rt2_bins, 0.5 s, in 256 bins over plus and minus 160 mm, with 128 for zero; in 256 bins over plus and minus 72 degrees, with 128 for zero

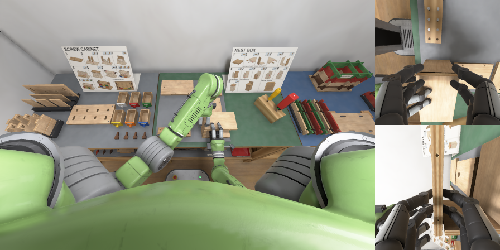R 383 -154 150, 100 1 -1, -1 0 -100, 8, tips 19 -11 145, 18 12 146, -18 12 146, -18 -12 146. L 410 -81 183, 0 0 -100, 100 1 0, 55, tips 19 36 146, 18 -36 147, -18 -36 147, -18 36 147. Base. Head 0 65. Camera 92 -2 785, 42 0 -91, 0 -100 0

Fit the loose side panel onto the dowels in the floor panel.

0 128 128 126 128 128 128 255 128 128 128 128 128 128 128 128 128 128 128 128 128 126 109 128 128 128 142 128 128 128 128 128 128 128 128 128 128 128 128 128 128 128 128 128
